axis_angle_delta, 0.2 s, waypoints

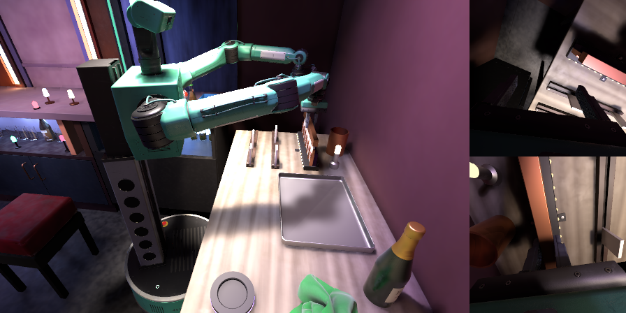R 730 24 143, -1 -1 -100, -95 31 1, 21. L 740 257 201, -1 0 -100, -5 -100 0, 100. Base. Camera 207 -924 614, 14 84 -53, 99 -17 -1

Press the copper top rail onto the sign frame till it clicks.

right position: 0.3 -0.2 -0.6; rotation: 0.00 -0.99 -0.13 0.4; gripper: 0.0
left position: 0.0 -0.1 0.1; rotation: -0.34 0.34 0.88 0.1
base: 0.0 0.0 0.0
